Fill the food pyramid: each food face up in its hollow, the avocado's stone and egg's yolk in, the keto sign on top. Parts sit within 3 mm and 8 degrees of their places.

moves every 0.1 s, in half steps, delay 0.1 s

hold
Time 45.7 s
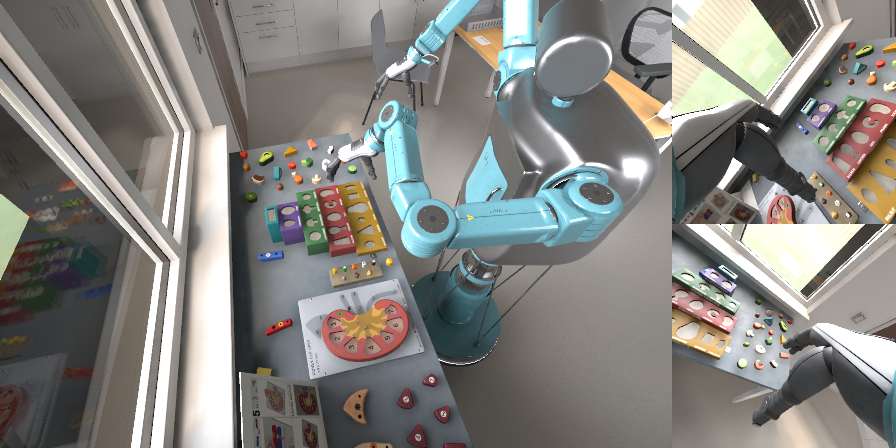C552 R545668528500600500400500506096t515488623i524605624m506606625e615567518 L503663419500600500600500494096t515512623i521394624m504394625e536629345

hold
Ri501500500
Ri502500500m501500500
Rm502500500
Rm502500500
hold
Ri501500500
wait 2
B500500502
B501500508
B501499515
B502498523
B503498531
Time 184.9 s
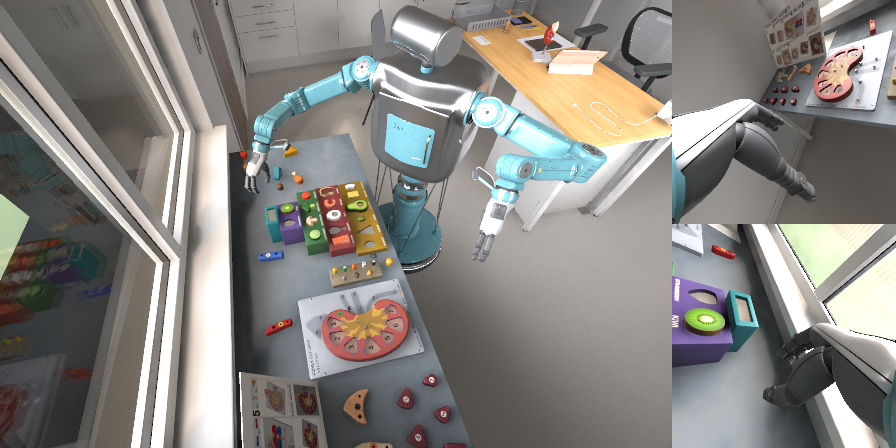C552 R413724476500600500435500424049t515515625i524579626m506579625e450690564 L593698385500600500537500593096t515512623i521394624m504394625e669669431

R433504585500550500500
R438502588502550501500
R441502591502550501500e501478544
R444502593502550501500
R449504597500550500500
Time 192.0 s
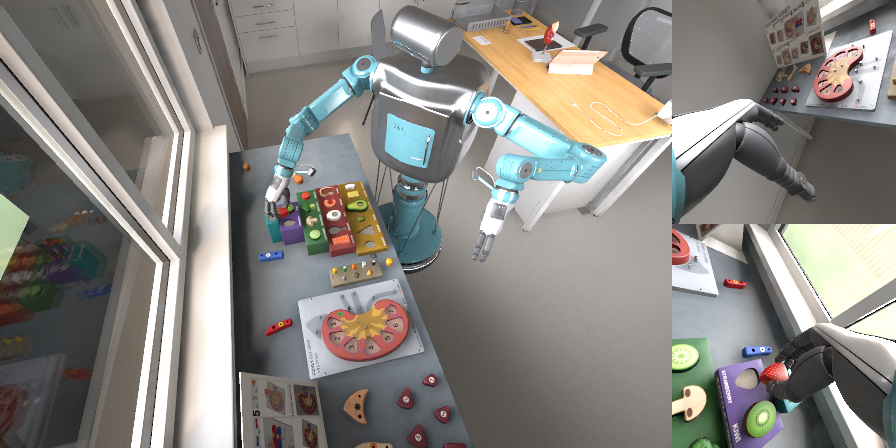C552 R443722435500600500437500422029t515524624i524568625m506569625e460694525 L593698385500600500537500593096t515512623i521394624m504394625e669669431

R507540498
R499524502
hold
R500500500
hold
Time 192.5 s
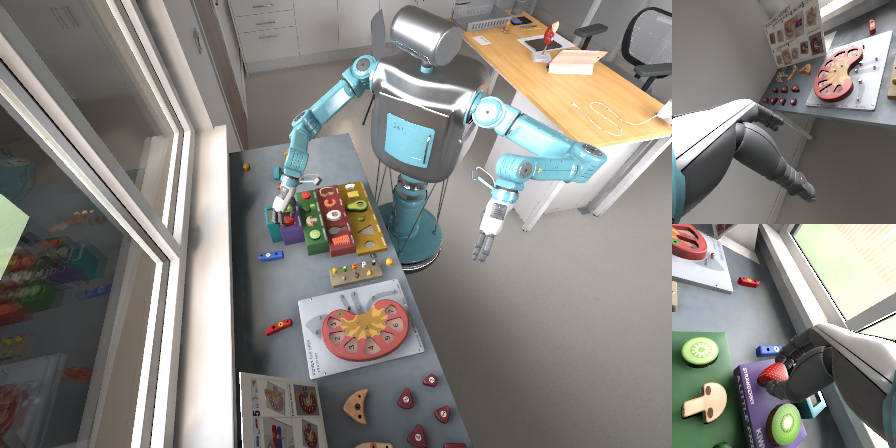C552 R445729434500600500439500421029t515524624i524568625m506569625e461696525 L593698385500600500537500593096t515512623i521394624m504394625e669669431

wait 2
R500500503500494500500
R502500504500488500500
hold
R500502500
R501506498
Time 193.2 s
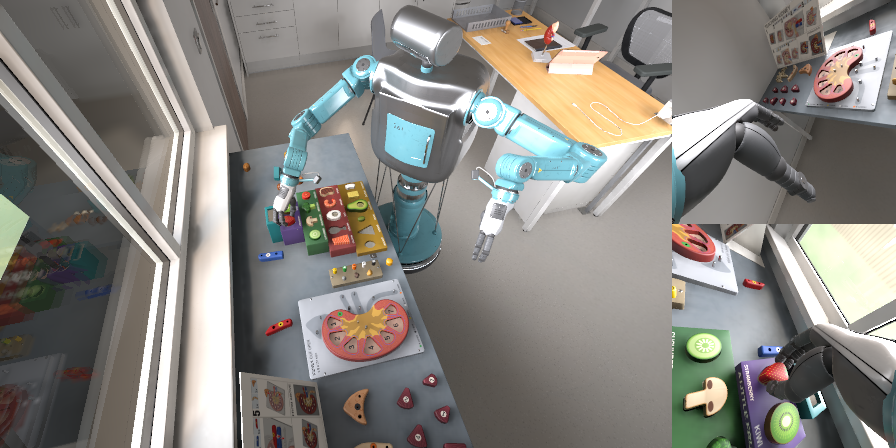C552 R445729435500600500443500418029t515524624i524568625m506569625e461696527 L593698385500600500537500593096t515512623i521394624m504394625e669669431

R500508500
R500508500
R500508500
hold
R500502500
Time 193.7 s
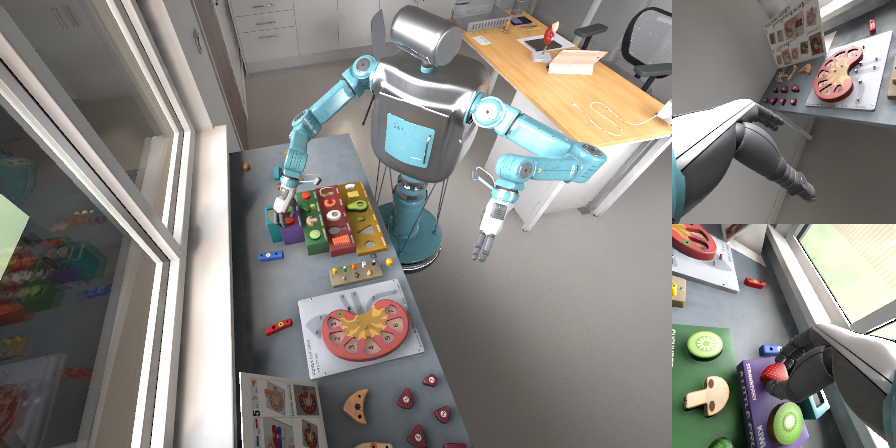C552 R445731435500600500443500418029t515524624i524568625m506569625e461697527 L593698385500600500537500593096t515512623i521394624m504394625e669669431

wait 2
R500502500t500505499i500497499m500498499
Rt500501500i500499500m500499500
Rt500499500i500501500m500501500
R500498500t500498500i500502500m500502500
R500496500t500498500i500503500m500503500
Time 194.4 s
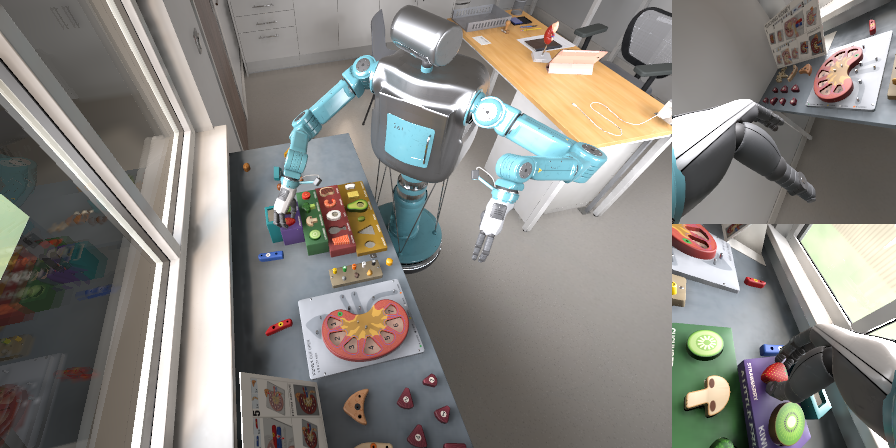C552 R445732435500600500443500418032t515522625i524570626m506570625e461697527 L593698385500600500537500593096t515512623i521394624m504394625e669669431

R500494500t500497500i500503500m500503500
R500482500t500495500i500506500m500505500
R499466502t500496500
R494448511500502500500
R486442524501508498500
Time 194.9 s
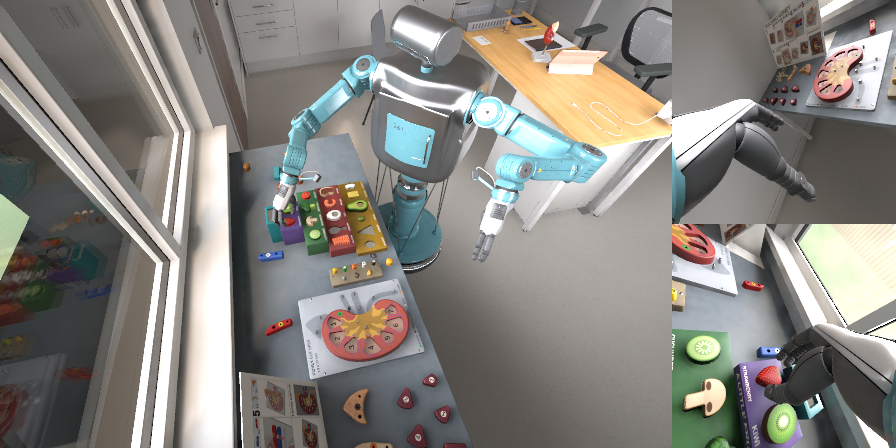C552 R445725436500600500443500418043t515518624i524576626m506576625e460694527 L593698385500600500537500593096t515512623i521394624m504394625e669669431

R469456549501518498500
R453478572500528500500
R446500587500532500500
R442508592500534500500
R441514594500536500500e482500575
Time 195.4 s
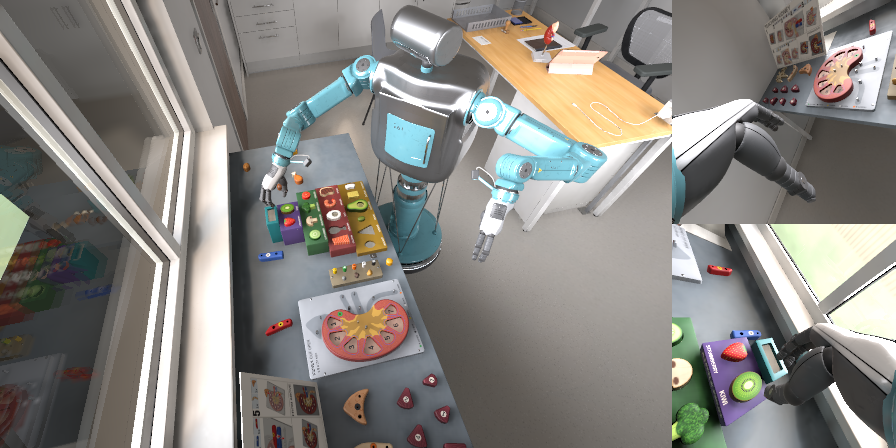C552 R433719455500600500424500434044t515518624i524576626m506576625e454694541 L593698385499600500537500593096t515512623i521394624m504394625e669669431

R441516594500536500500
R441518594501534498500
R442520592501534498500
R442518592502534501500
R442518592502534501500
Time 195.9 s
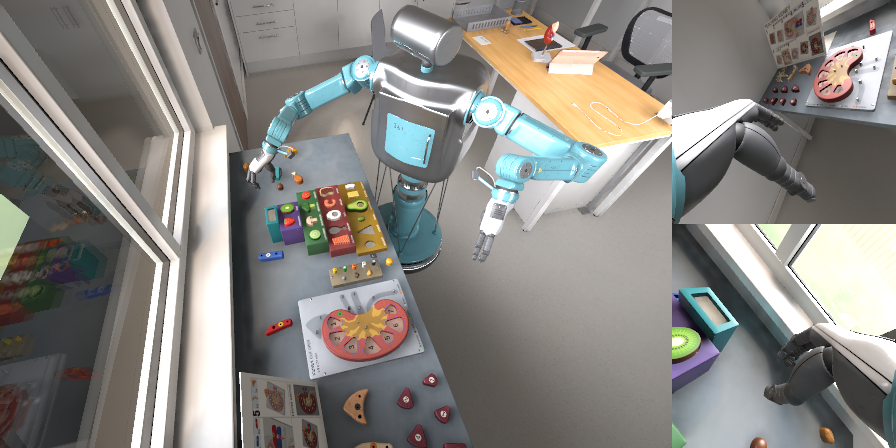C552 R417724480500600500407500462044t515518624i524576626m506576625e452694560 L593698385499600500537500593096t515512623i521394624m504394625e669669431

R442518592500534500500
R441518594500534500500e498480557
R441516594502536501500e499478553
R442518592503536500500e501480547
R442518592500534500500
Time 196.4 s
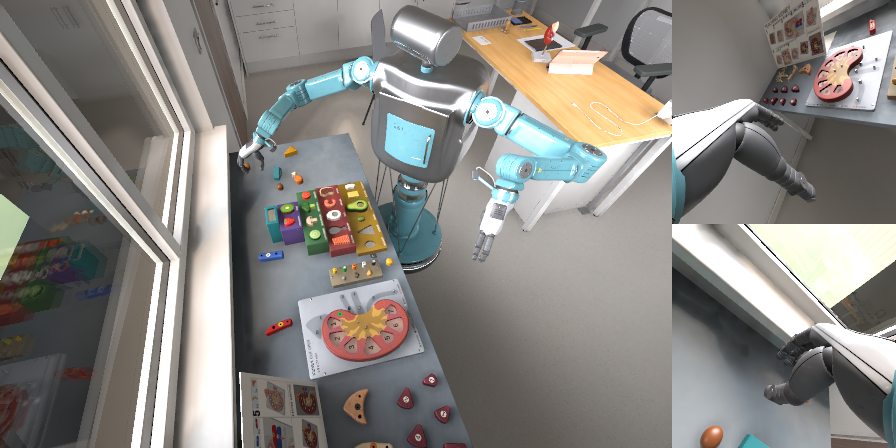C552 R402729505500600500400500494044t515518624i524576626m506576625e452689575 L593698385499600500537500593096t515512623i521394624m504394625e669669431

R442520592500534500500
R444526591500534500500
R447536586502532501500
R453550575502528501500
R463562560500522500500
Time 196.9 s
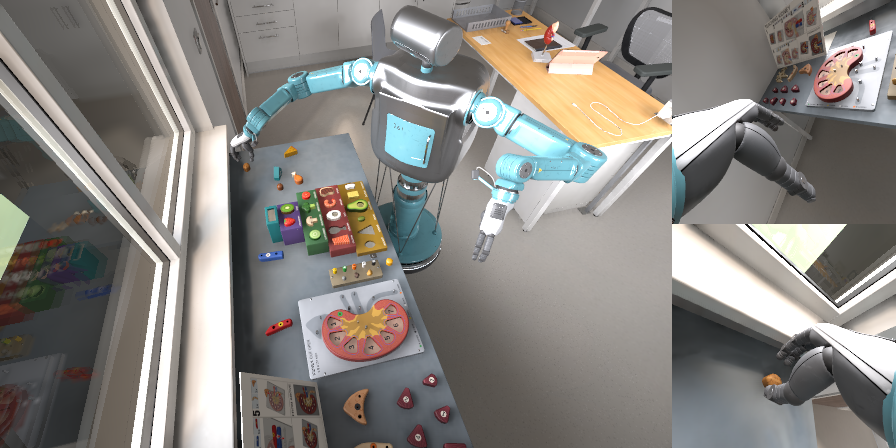C552 R387738528500600500403500524044t515518624i524576626m506576625e453687583 L593698385499600500537500593096t515512623i521394624m504394625e669669431

R479558537500514500500
R492542514
R498522503
R500508500
hold
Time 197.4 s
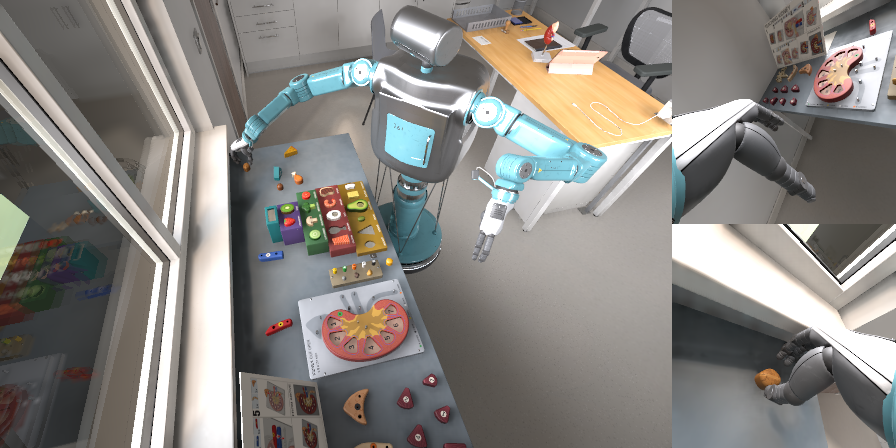C552 R384747533500600500405500530044t515518624i524576626m506576625e454690583 L593698385500600500537500593096t515512623i521394624m504394625e669669431

hold
hold
R503512500t500507500i500494500m500495500
R504524501
R503530502i500494500m500495500
R502524501t500505500i500494500m500495500
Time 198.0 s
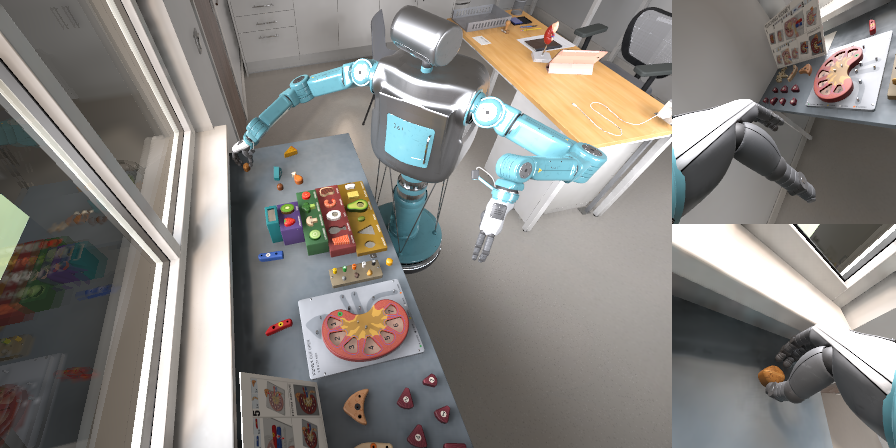C552 R385751534500600500404500530032t515524625i524571626m506571625e455691582 L593698385500600500537500593096t515512623i521394624m504394625e669669431

R500514500t500504500i500494500m500495500
Rt500504500i500494500m500495500
Rt500501500i500499500m500499500
Rt500505499i499498499m500498499
Rt501510497i499497498m500497498
R500498500t501512497i499495498m500496498
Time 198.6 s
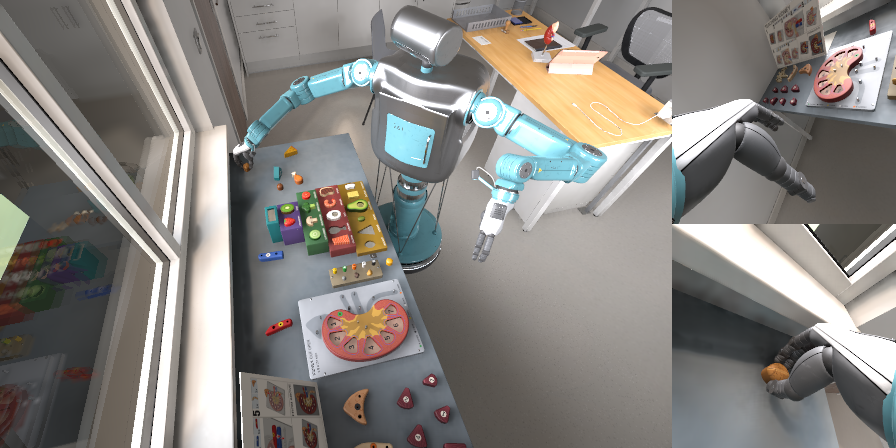C552 R385753534500600500404500530026t515526625i524566626m506568625e455692582 L593698385500600500537500593096t515512623i521394624m504394625e669669431

R500484500
R501464498i499494499m500495499
R511438489500496500500
R526422477500490500500
R548428459500482500500e493464515
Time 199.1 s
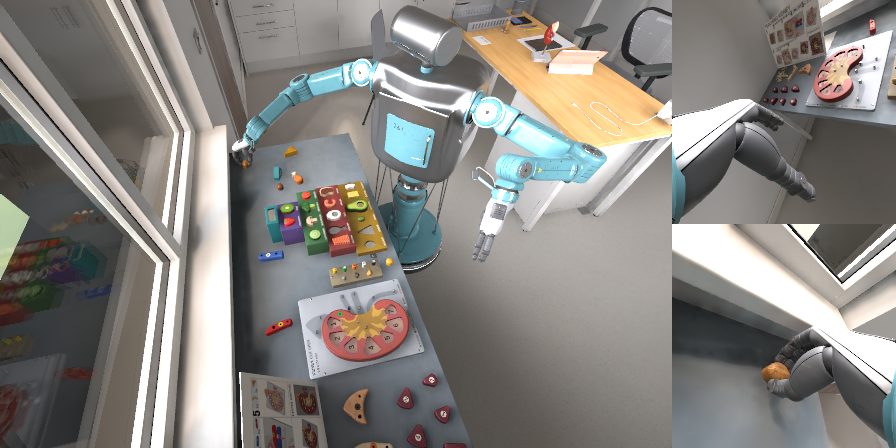C552 R386743532500600500404500528025t515527624i524566625m507568625e454687585 L593698385500600500537500593096t515512623i521394624m504394625e669669431

R566444445500476500500
R579464435501472498500
R583482430501470498500
R584492429500468500500
R584496429498468499500
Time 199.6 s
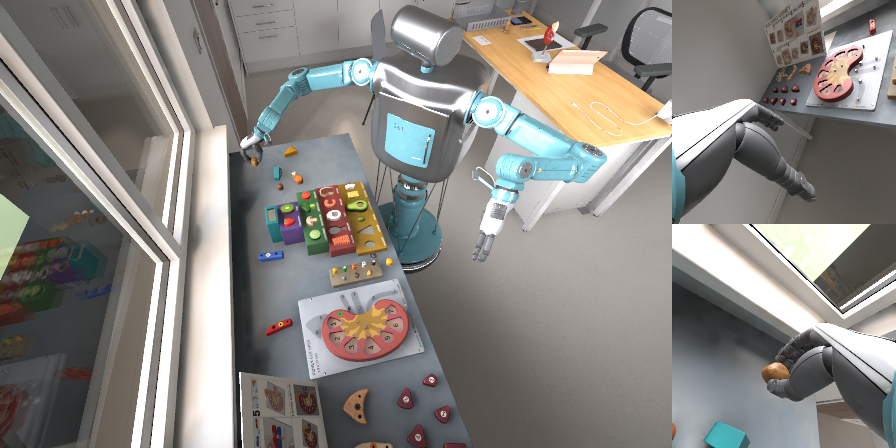C552 R405732516500600501400500504025t515527624i524566625m507568625e454686585 L593698385500600500537500593096t515512623i521394624m504394625e669669431

R585498427500468497500
R585498427501468498500
R585496427500468500500
R584496429498468499500
R584498429498468499500e501526450
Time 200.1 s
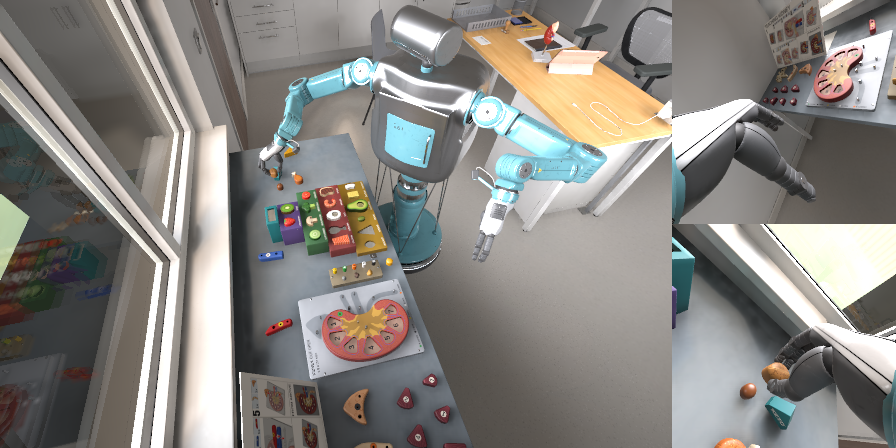C552 R429731496500600500403500474025t515527624i524566625m507568625e454694575 L593698385500600500537500593096t515512623i521394624m504394625e669669431

R585498427500468500500e502526443
R587498429500468500500
R586496430501468498500
R584496429500468497500
R585496427498468499500
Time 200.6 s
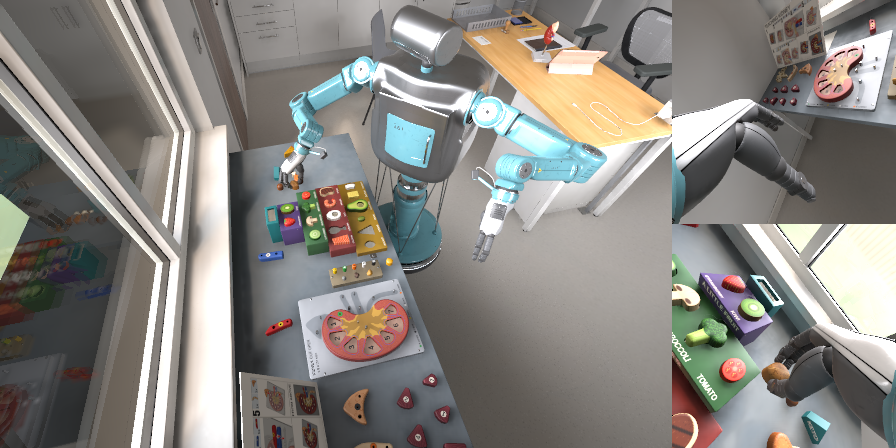C552 R452730477500600501415500447025t515527624i524566625m507568625e456702557 L593698385500600500537500593096t515512623i521394624m504394625e669669431

R585498427500468500500
R584498429500468500500e517512427
R584498429498468499500e520506429
R584496429498468499500e526506429
R586496430500470500500e530504427
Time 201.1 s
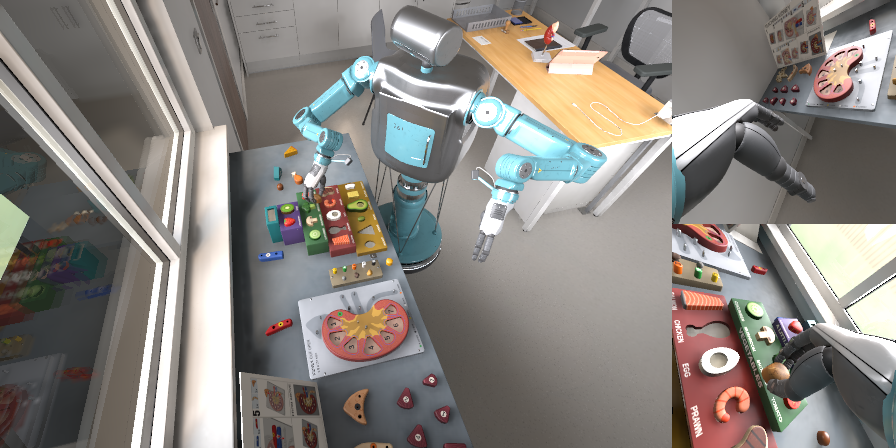C552 R475730458500600500435500424025t515527624i524566625m507568625e462705537 L593698385500600500537500593096t515512623i521394624m504394625e669669431

R584496429500470500500
R585496427498468499500
R585498427498468499500
R586500430498468499500
R584504429498468499500
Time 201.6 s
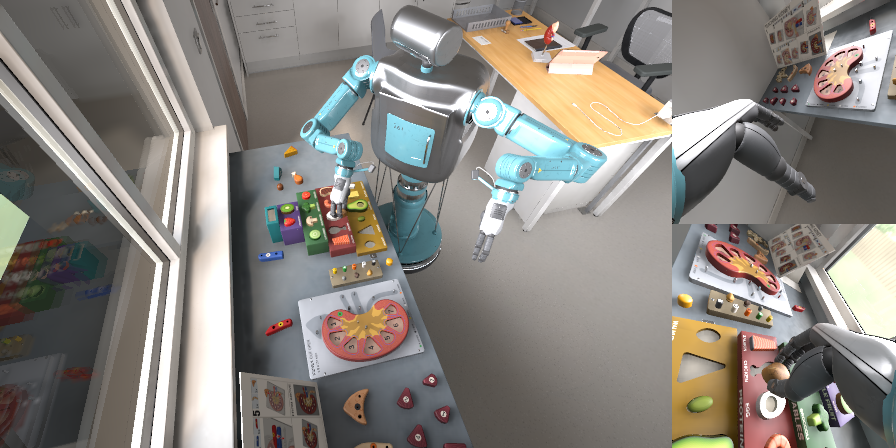C552 R498729438500600501460500408025t515527624i524566625m507568625e472705518 L593698385500600500537500593096t515512623i521394624m504394625e669669431

R582518432498468499500e545490443
R576534435500472500500
R560556450500478500500
R542570467498484499500
R521566483
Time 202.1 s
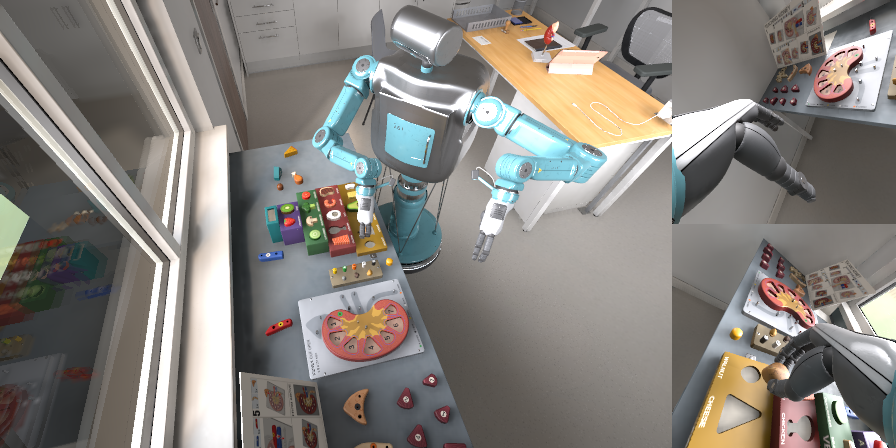C552 R517738422499600501484501401025t515527624i524566625m507568625e484705507 L593698385500600500537500593096t515512623i521394624m504394625e669669431

R507548495498498499500
R500526500
hold
hold
hold
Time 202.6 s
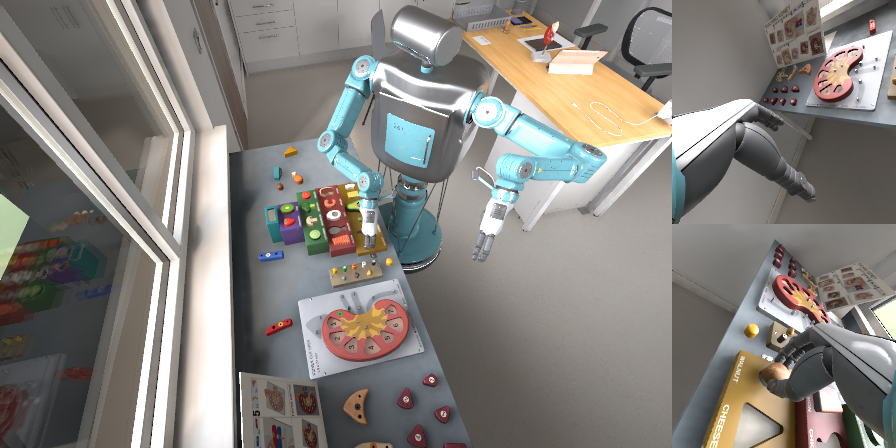C552 R519747421500600500486500401025t515527624i524566625m507568625e486708508 L593698385500600500537500593096t515512623i521394624m504394625e669669431

hold
R500500503500496500500
R501502506500494500500
R502504504
R500506500
R500508500
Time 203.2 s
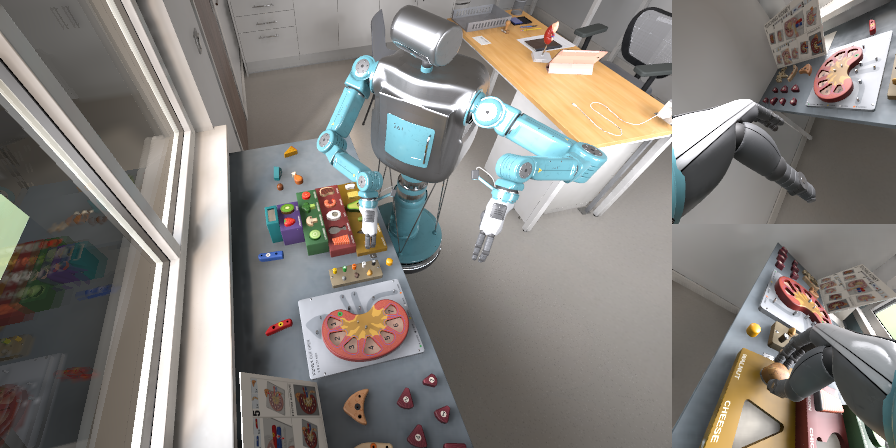C552 R519747421500600500489500401025t515527624i524566625m507568625e485708509 L593698385500600500537500593096t515512623i521394624m504394625e669669431

R500510500
R500510500t500510498m499494498
R500508500
hold
R500502500
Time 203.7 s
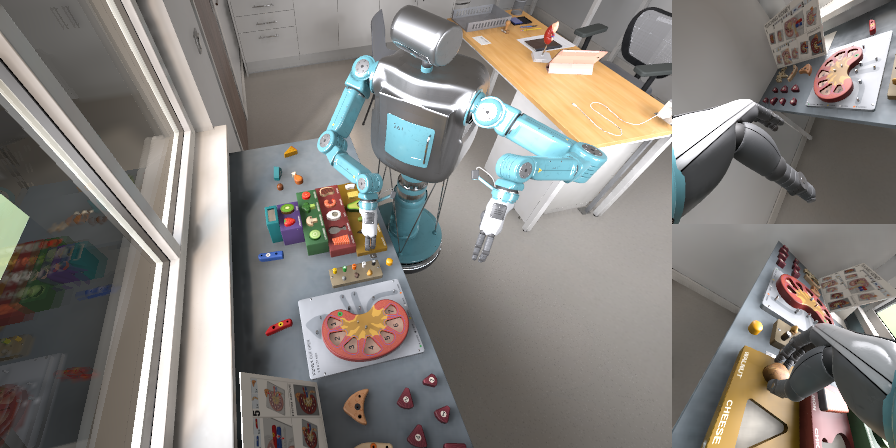C552 R519750421500600500489500401025t515527624i524566625m506567625e486709509 L593698385500600500537500593096t515512623i521394624m504394625e669669431

hold
hold
hold
Re509512505
Re525526510
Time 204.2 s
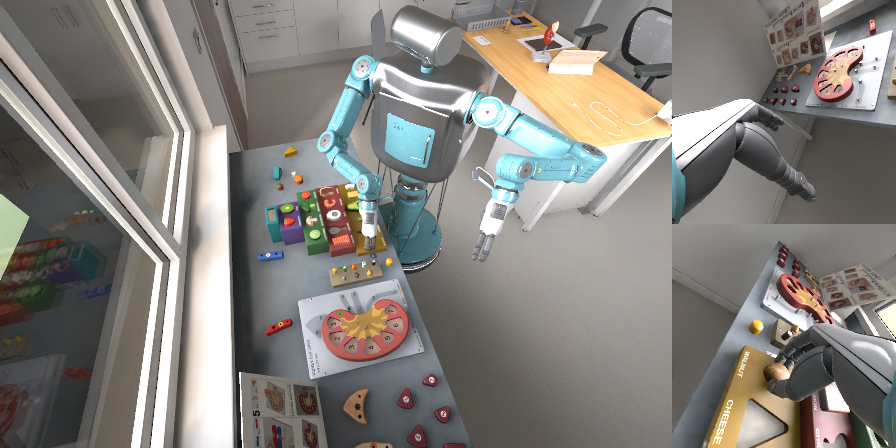C552 R519750421500600500489500401025t515526624i524566625m506567625e487710510 L593698385500600500537500593096t515512623i521394624m504394625e669669431

Re534534512
Re537532511
hold
hold
hold
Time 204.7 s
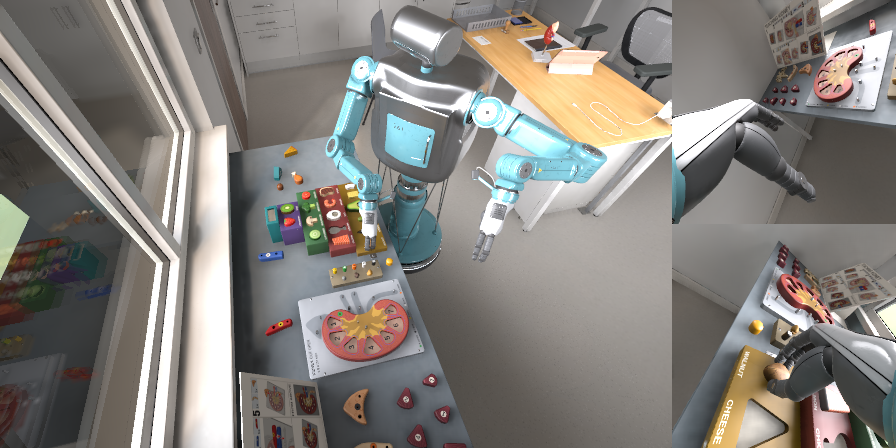C552 R519750421500600500489500401025t515526624i524566625m506567625e493715511 L593698385500600500537500593096t515512623i521394624m504394625e669669431

R500502500t500509498i500496499m500496498
Rt500504499i500498499m500498499
Rt500499500i500501500m500501500
R500500500m500501500
R500498500t500498500i500502500m500502500
R500494500t500498500i500503500m500502500
R500482500t500495500i500505500m500504500
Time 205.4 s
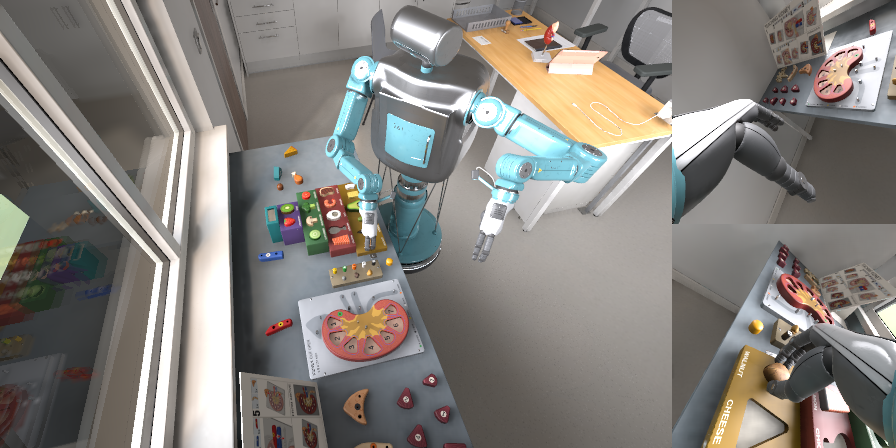C552 R519750421500600500489500401029t515524624i524568625m506569625e493715511 L593698385500600500537500593096t515512623i521394624m504394625e669669431

R499466502499498502500t500491500i500510500m500510500
R488446509499496502500t500490500i500510500m500510500
R471436518500492500500i500508500
R446444533500484500500m501503500
R425462550500478500500
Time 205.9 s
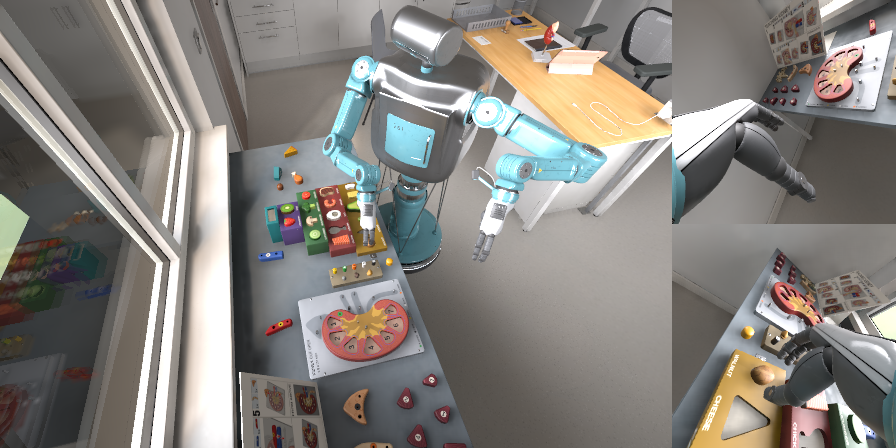C552 R515737424500600500494499400051t515514624i524580625m506580625e486712513 L593698385499600500537500593096t515512623i521394624m504394625e669669431

R414480560500476500500
R414492567501474498500
R416498571503472500500
R418500575502474501500
R421500578500474500500
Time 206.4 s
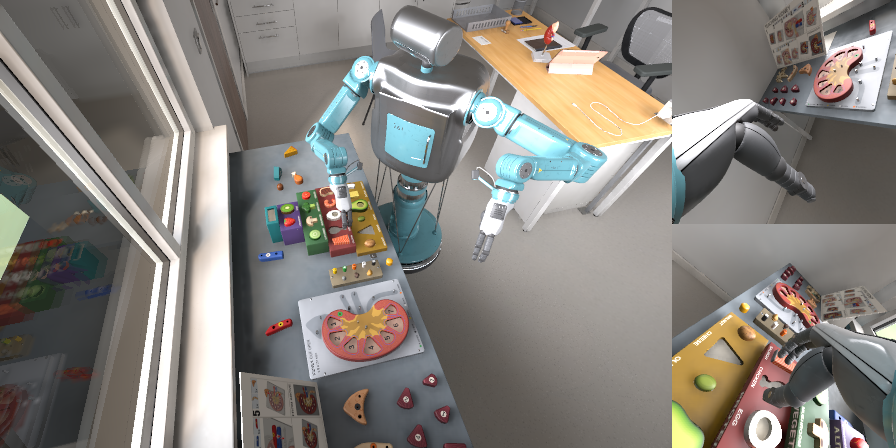C552 R492733442499600500518500402052t515513624i524580625m507580625e468711532 L593698385499600500537500593096t515512623i521394624m504394625e669669431

R426502581501474498500
R429500584501474498500
R432500586502474501500
R435500589502476501500
R440502593503476500500
